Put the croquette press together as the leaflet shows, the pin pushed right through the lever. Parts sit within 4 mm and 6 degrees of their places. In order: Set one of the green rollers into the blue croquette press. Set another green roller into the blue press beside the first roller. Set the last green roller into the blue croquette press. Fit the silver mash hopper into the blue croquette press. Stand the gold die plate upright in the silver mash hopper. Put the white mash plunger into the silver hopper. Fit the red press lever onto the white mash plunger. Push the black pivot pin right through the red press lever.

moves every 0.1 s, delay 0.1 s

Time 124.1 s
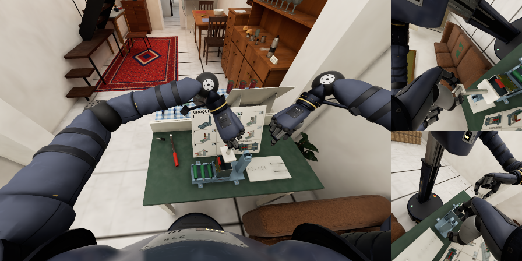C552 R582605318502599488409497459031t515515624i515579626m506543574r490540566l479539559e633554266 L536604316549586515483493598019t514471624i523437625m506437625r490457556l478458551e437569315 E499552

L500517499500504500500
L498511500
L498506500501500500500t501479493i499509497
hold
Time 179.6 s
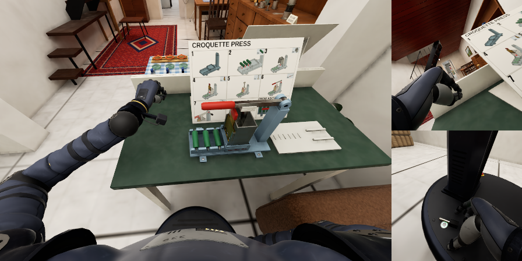C552 R545734204512586451403500477055t507493623i519581628m507545563r490543556l478541551e598624244 L470582360527565571494575434000t514462625i518450625m507456573r490459564l478461558e387595275 E499552

Rt499494498i501508499
Rt499494498i501508499
Ri501508499
Ri501508498
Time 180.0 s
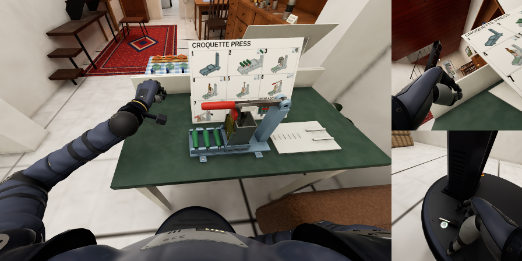C552 R545734204512586451403500477069t506484621i521591627m507545563r490543556l478541551e598624244 L470582360527565571494574434000t514462625i518450625m507456573r490459564l478461558e387595275 E499552

Ri500508498
Ri500508498
Ri500508498
Ri500508497
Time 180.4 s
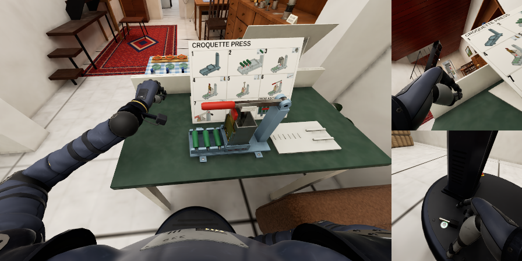C552 R545734204512586451403500477077t505481619i521602625m507545563r490543556l478541551e598624244 L470582360527565571494574434000t514462625i518450625m507456573r490459564l478461558e387595275 E499552

Ri500508497
Ri501508497
Ri501507497
Ri501506497
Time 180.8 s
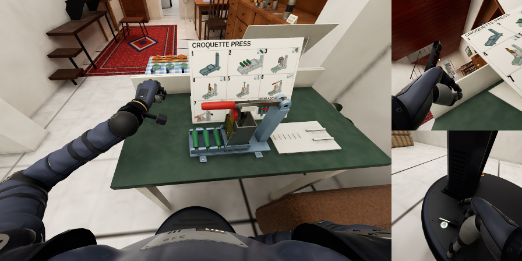C552 R545734204512586451403500477084t505481619i522615620m507545563r490543556l478541551e598624244 L470582360527565571494574434000t514462625i518450625m507456573r490459564l478461558e387595275 E499552

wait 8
Lt500497498
hold
Lm500500499
Lt501495498i501500499m500500498r500500499l500499499
Rt511499501 Lm500500497r500500498l501499498
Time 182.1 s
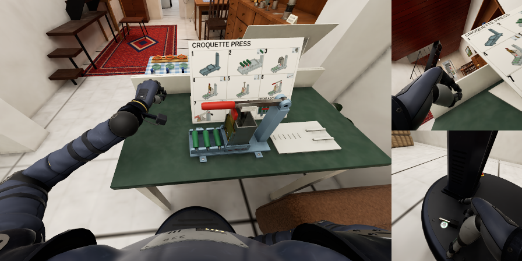C552 R545734204512586451403500477085t505481619i523618619m507545563r490543556l478541551e598624244 L470582360527565571494574434000t514462624i518450625m507456572r490459564l478461558e387595275 E499552

Lm500500497r500500497
Rt511499500 Lt500495499i500499500r500499498l500500498
Rt509499500 Lr500499498
Lm500500499l500500499
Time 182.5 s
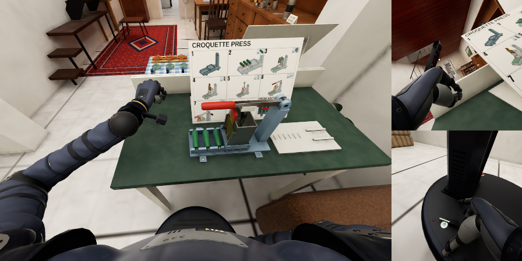C552 R545734204512586451403500477087t518480620i523618619m507545563r490543556l478541551e598624244 L470582360527565571494574434000t514462624i519451625m507456569r490459562l479460556e387595275 E499552

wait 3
Lt500496499i500498500
Li500498500
Lt500496498i500498500
Li500498500
Li500498500
Li500498500
R501501500 Li500498500
R501501500500499501500 Li500498500
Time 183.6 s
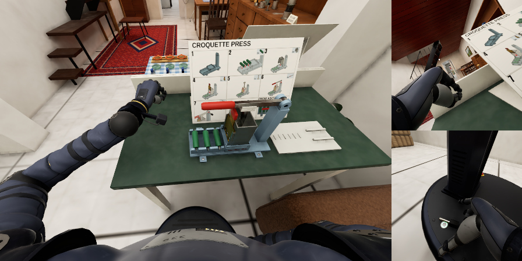C552 R545734204512586451403500477087t523480620i523618619m507545563r490543556l478541551e598624244 L470582360527565571494574434000t514462623i519451625m507456568r490459561l479460555e387595275 E499552

R501502500 Li500498500
R502502500500499500500 Li500498500
Li500498500
R501501499 Li500498500
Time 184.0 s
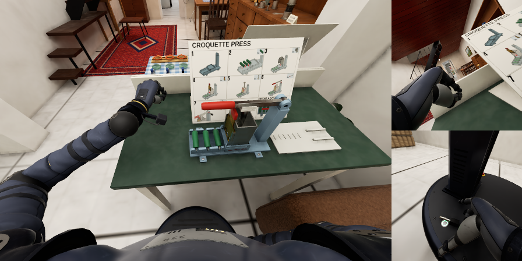C552 R546734204512587451403500475087t523480620i523618619m507545563r490543556l478541551e598624243 L470582360527565571494574434000t514462623i519451625m507456568r490459561l479460555e387595275 E499552

Li500498500
R500500500 Li500498500
Li500498500
Li500498500
Rt492515504i492481506m499498512r500497510l501498509 Li500498500
Rt492520504i492477506 Li500498500
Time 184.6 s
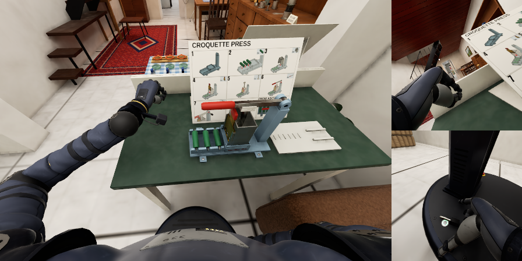C552 R546735204512587451403500475087t523480620i523618619m507545563r490543556l478541551e598624243 L470582360527565571494574434000t514462623i519451625m507456568r490459561l479460555e387595275 E499552

Ri495482504 Li500498500
Rt498512501i499489500m500501502 Li500498500
Ri500489500 Li500498500
Ri500489500 Li500498500
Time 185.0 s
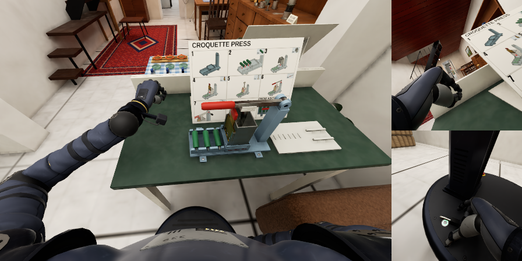C552 R546735204512587451403500475053t515500626i515593625m506543574r490540566l479539560e598624243 L470582360527565571494574434000t514462623i519451625m507456568r490459561l479460555e387595275 E499552

Rt499506499i500489500 Li500498500
Rt500510500i500489500 Li500498500
Rt500511500i500488500 Li500498500
Rt499511500i500489500 Li500498500
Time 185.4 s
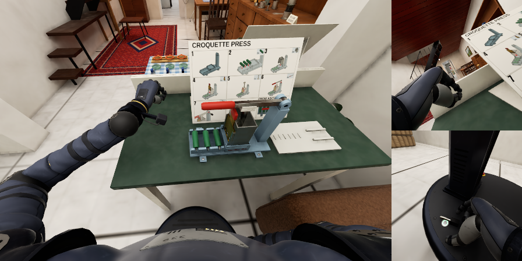C552 R546734204512587451403500475041t516506625i515579626m506544574r490540566l479539560e598624243 L470582360527565571494575434000t514462623i519451625m507456568r490459561l479460555e387595275 E499552

Rt499510500i500494500 Li500498500
Rt499510500i500496500 Li500498500
Rt499510500 Li500498500
Rt499501499i500495499 Li500498500
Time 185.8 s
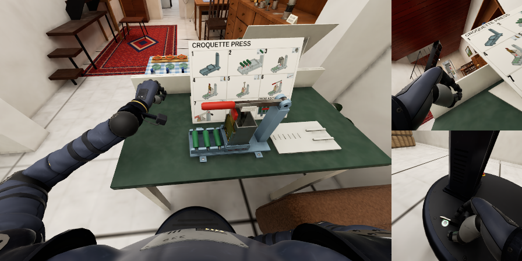C552 R546734204512586451403500475026t516517625i515571626m506544574r490540566l479539560e598624243 L470582360527565571494574434000t514462623i519451625m507456568r490459561l479460555e387595275 E499552

Rt499507498i501490497m500500498r500500499l500500499 Li500498500
Rt499502500i500499500m501500500r500500501l500499500 Li500498500
Rt499508499i500496499m500500499r500500499l500500499 Li500498500
Rt500513498i501490498m500500497r500500497l500500497 Li500498500
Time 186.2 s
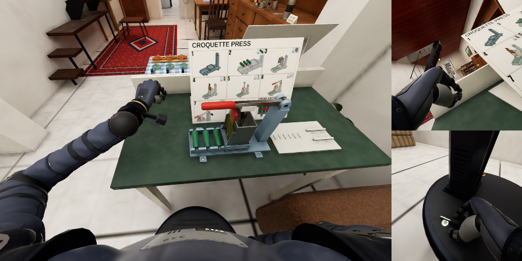C552 R546735204512587451403500475016t516522624i516564624m506544573r490540565l479539559e598624243 L470582360527565571494574434000t514462623i519451625m507456568r490459561l479460555e387595275 E499552

Rt498502500i499503500m500500501r500500501l500500501 Li500498500
Ri499507502m500500502r500500502l500500501 Li500498500
Ri499508501 Li500498500
Rt499497501i500503501 Li500498500
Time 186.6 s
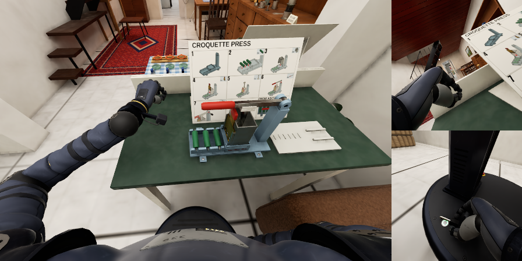C552 R546734204512587451403500475013t516527624i515566625m506544574r490540566l478539559e598624243 L470582360527565571494574434000t514462623i519451625m507456568r490459561l479460555e387595275 E499552

Rt499497501 Li500498500
Ri499501500 Li500498500
Rt498496501 Li500498500
Li500498500
Li500498500
Rt499504500i500495500 Li500498500
Rt499505500 Li500498500
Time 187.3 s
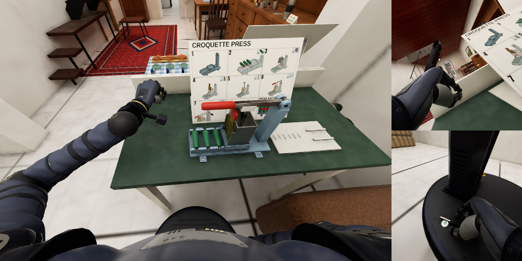C552 R546734204512587451403500475015t516527625i515569625m506544574r490540566l478539559e598624243 L470582360527565571494574434000t514462623i519451625m507456568r490459561l479460555e387595275 E499552

Rt499505500i500494500 Li500498500
Rt499506500i501494500 Lt500497499i500498500
Rt499507499i501494500 Li500498500
Rt499505498i500497499 Li500498500
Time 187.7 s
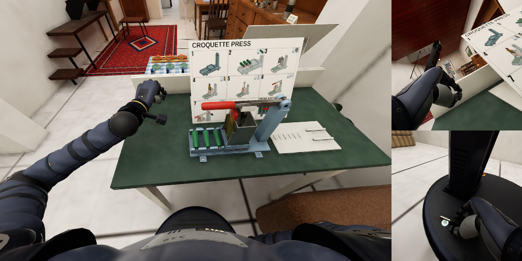C552 R546734204513587451403500475009t516529625i515563626m506544574r490540566l478539559e598624244 L470583360527565571494574434000t514462623i519451625m507456568r490459561l479460555e387595275 E499552

Rt500512496i501491497m500500499r500500498l501500499 Li500498500
Rt501518494i503484494m500500497r500500497l501500497 Li500498500
Rt501520493i503481493r500500497 Lt500496499i500498500
Rm500500497r500500497l501500497 Li500498500
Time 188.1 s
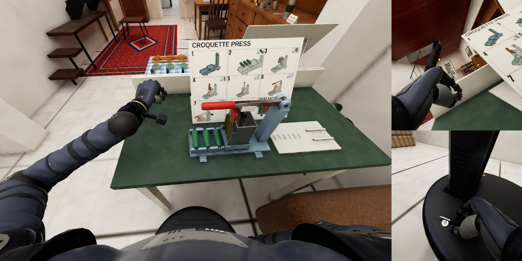C552 R546734204512587451403500475007t516531624i516562626m506544573r490540564l479539558e598624243 L470582360527565571494574434000t514462623i519451625m507456568r490459561l479460555e387595275 E499552

Rm500500497r500500497 Li500498500
Rt501519494m500500497r500500497l500500498 Li500498500
Rm500500497r500500497l500500498 Li500498500
Li500498500
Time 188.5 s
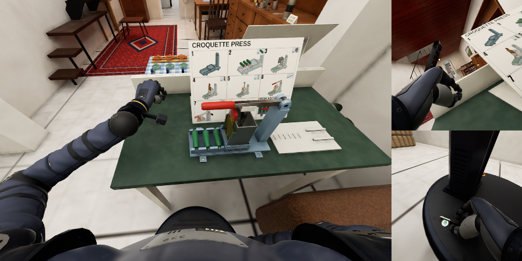C552 R546734204512587451403500475006t516531624i515561625m507544568r490540560l479539554e598624243 L470582360527565571494574434000t514462623i519451625m507456568r490459561l479460555e387595275 E499552

Rm500500497r500501497l500501498 Li500498500
Li500498500
Rm500500497 Li500498500
R500500500r500501499l500501499 Li500498500
R500497500 Li500498500
R500494500t501516495i503484495m500501499r499501499l500501499 Li500498500
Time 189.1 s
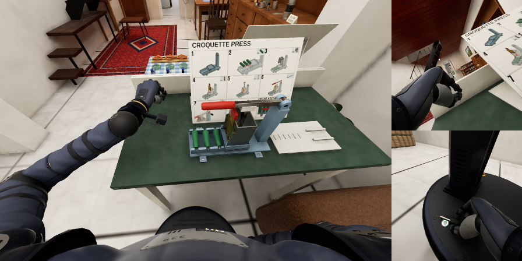C552 R546734204512587451403500475006t516531624i515561625m507544564r490541557l478540552e598624243 L470582360527565571494575434000t514462623i519451625m507456568r490459561l479460555e387595275 E499552

R500491500t501510497i502491497m500501499r499501499l500501499e508496508 Li500498500
R500490500t501508498i501493498r500501499 Li500498500
R500492500r500501499 Li500498500
R500495499r500501500 Li500498500
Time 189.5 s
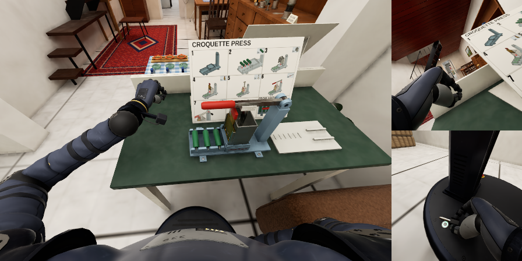C552 R546730204512587452403500475006t516532624i516561625m507545563r490542556l478542551e601622246 L470582360527565571494574434000t514462623i519451625m507456568r490459561l479460555e387595275 E499552

R500497500 Li500498500
R500499500 Li500498500
Li500498500
Li500498500
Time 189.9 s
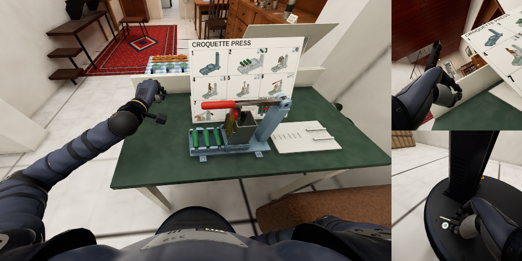C552 R546729204512587452403500475006t516532624i515561625m507545563r490543556l478542551e602621247 L470582360527565571494575434000t514462623i519451625m507456568r490459561l479460555e387595275 E499552

Rt501510497i501491497 Li500498500
Li500498500
Li500498500
Li500498500
Li500498500
Li500498500
Li500498500
Li500498500
Li500498500
Rt502514496i502488496 Li500498500
Rt502515496i502487496 Li500498500
Li500498500
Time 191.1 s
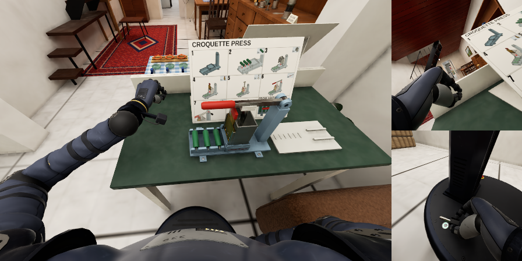C552 R546729204512587451403500475006t516532624i516561625m507545563r490543556l478542551e602621247 L470582360527565571494574434000t514462623i519451625m507456568r490459561l479460555e387595275 E499552

Ri502486495 Li500498500
Li500498500
Li500498500
Li500498500
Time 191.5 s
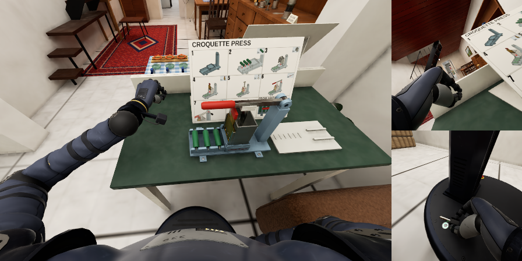C552 R546729204512587451403500475006t516532625i516560625m507545563r490543556l478542551e602621247 L470582360527565571494574434000t514462623i519451625m507456568r490459561l479460555e387595275 E499552

Li500498500
Li500498500
R500499500 Li500498500
R500496500e500497501 L500497500i500498500e500497500
R500493500e499493501 L500493500i500498500e500492500
R500489500e499489500 L500489500i500498500e500488500
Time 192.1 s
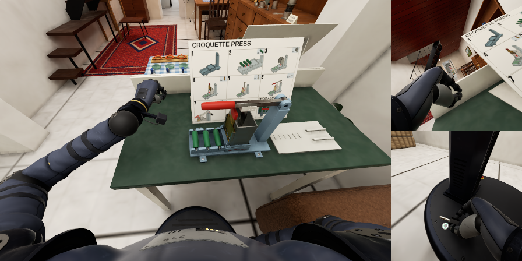C552 R546729204512587451403500475006t516532625i516560625m507545563r490543556l478542551e602622247 L470582360527565571494574434000t514462623i519451625m507456568r490459561l479460555e387595275 E499552

R500486500e499485499 L500485500i500498500e500485500
R500482500e499482499 L500482500i500498500e500482500
R500478500e500479500 L500479500i500498500e500479500
R500475500t503515495i502487496e502477502 L500476499i500498500e500477501
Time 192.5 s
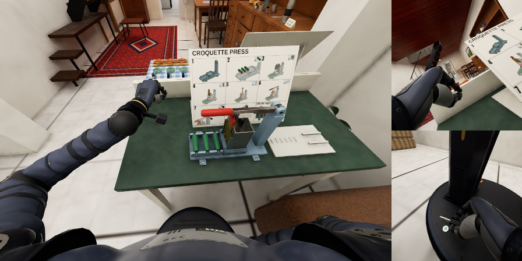C552 R546729204512587451403500475006t516532625i516560625m507545563r490543556l478542551e602622247 L470582360527565571494575434000t514462623i519451625m507456568r490459561l479460555e387596275 E499552

R500474500e503476503 L500473500i500498500e500477502
R500476500e502477502 L500475500i500498500e500478502
R500479500e500479500 L500479500i500498500e500479500
R500480500e499480499 L500480500i500498500e500479500
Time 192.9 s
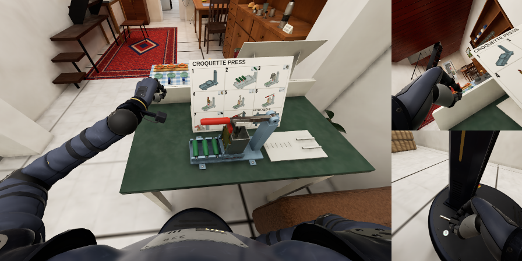C552 R546728204512587452403500475005t517533624i515561625m507545563r490543556l478542551e603620248 L470580360527565571494574434000t514462623i519451625m507456568r490459561l479460555e387594276 E499552

R500479500e500479500 L500480500i500498500e500479500
R500479500e500479500 L500479500i500498500e500479500
R500479500e500479500 L500478500i500498500e500479500
R500478500e501479501 L500477500i500498500e500479500
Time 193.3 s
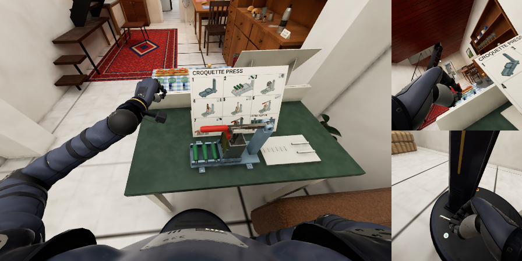C552 R546728204512587451403500475005t517533624i515561625m507545563r490543556l478542551e603622248 L470581360527565571494574434000t514462623i519451625m507456568r490459561l479460555e387595276 E499552

R500479500e500479500 L500479499i500498500e500480500
R501481500e499480499 L500481500i500498500e500480499
R500479500e500479500 L500480500i500498500e500479500
R500479500e500479500 L500479500i500498500e500479500
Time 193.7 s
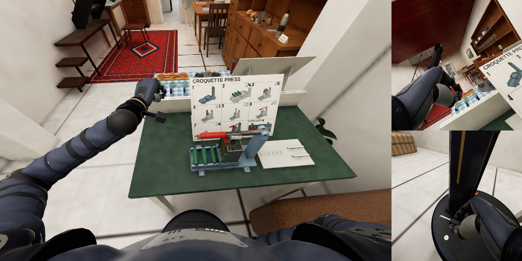C552 R546728204512587451403500475005t517533624i515561625m507545563r490543556l478542551e603622248 L470581360527565571494575434000t514462623i519451625m507456568r490459561l479460555e387595276 E499552

R500479500t501514496e500479500 L500478500i500498500e500479500
R500480500e499480500 L500479500i500498500e500479500
R500479500e500479500 L500479500i500498500e500479500
R500479500e500479500 L500480500i500498500e500479500
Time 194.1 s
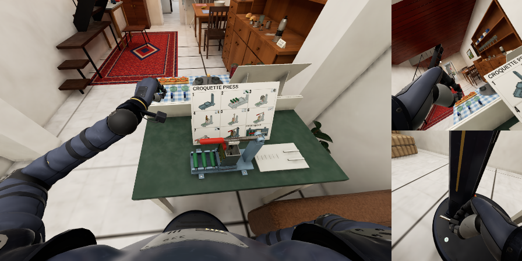C552 R546728204512587452403500475006t517532625i515561625m507545563r490543556l478542551e603620248 L470580360527565571494574434000t514462623i519451625m507456568r490459561l479460555e387594276 E499552

R500479500e500479500 L500479500i500498500e500479500
R500479500e500479500 L500479500i500498500e500479500
R500479500e500479500 L500479500i500498500e500479500
R500479500e500479500 L500479500i500498500e500479500
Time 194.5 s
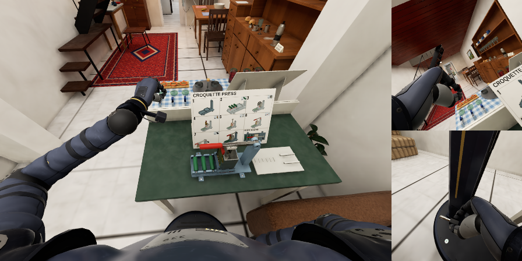C552 R546727204512587451403500475006t517532625i515561625m507545563r490543556l478542551e603622248 L470580360527565571494574434000t514462623i519451625m507456568r490459561l479460555e387595276 E499552

R500480500e500480499 L500480500i500498500e500480499
R500479500e500480500 L500479499i500498500e500480500
R500479500e500480501 L500479499i500498500e500480500
R500480500e500480500 L500480500i500498500e500480500
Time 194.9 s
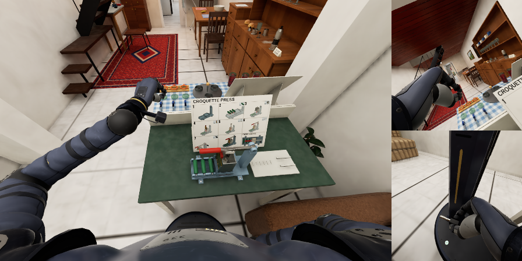C552 R546727204512587451403500475006t517532625i515561625m507545563r490543556l478542551e603621248 L470580360527565571494574434000t514462623i519451625m507456568r490459561l479460555e387595276 E499552

R500480500e500480499 L500480500i500498500e500480500
R500480500e500480500 L500480500i500498500e500480500
R500481500e499481500 L500481500i500498500e500480500
R500483500e498482499 L500483500i500498500e500481499
